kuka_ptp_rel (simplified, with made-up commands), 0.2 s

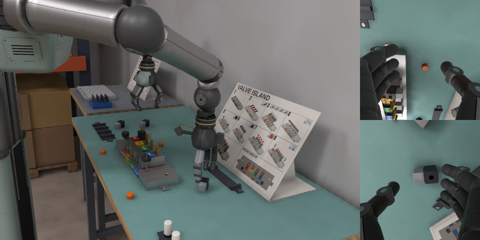R joints 86 33 -110 83 -67 -1 76, 564 -214 68, 0 0 -100, 42 91 0, 63, tips 0 -41 145, 23 40 147, 0 40 147, -23 40 147. L joints 105 46 -123 129 -66 -5 9, 395 217 151, 0 0 -100, 94 34 0, 64, tips 0 42 145, 23 -40 147, 0 -40 147, -23 -40 147. Torso joints 870. Base. Camera 399 -1098 534, 10 94 -32, 100 -9 4

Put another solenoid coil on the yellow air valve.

R: PTP_REL {A1 -0.01, A2 -0.04, A3 -0.01, A4 -0.09, A5 0.00, A6 0.04, A7 -0.04}
R: GRIP(63.8)
L: PTP_REL {A1 1.58, A2 7.03, A3 -1.47, A4 -0.35, A5 -1.12, A6 0.28, A7 -7.25}
